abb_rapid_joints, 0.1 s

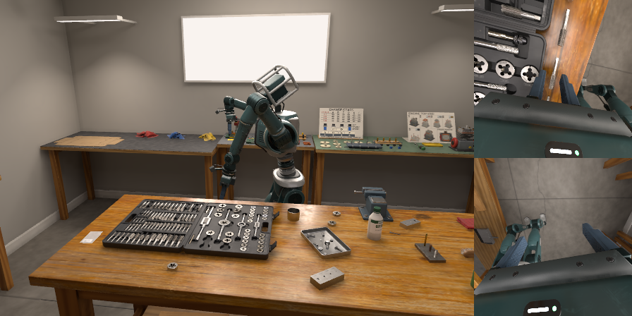R joints 136 88 -111 126 107 -109 41, 301 -368 240, 0 1 -100, 0 -100 -1, 110. L joints -32 147 -15 126 -74 9 27, 372 362 61, 24 -5 -97, -22 -98 -1, 28. Torso joints 453. Base. Camera 401 1984 756, -6 -95 -29, -100 7 -1
T_ROB_R: MoveAbsJ [136.4,88.1,-111.0,126.2,107.1,-109.1,40.8], vmax, fine, tool0;
T_ROB_R: g_MoveTo 110.0;
T_ROB_L: MoveAbsJ [-31.7,146.7,-15.1,125.7,-73.8,8.7,26.6], vmax, fine, tool0;
T_ROB_L: g_MoveTo 28.5;
Set_torso [452.8];
Set_base [0.0,0.0,0.0];

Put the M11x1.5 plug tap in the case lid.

T_ROB_L: MoveAbsJ [-33.3,146.7,-14.1,125.8,-85.8,8.1,40.1], vmax, fine, tool0;
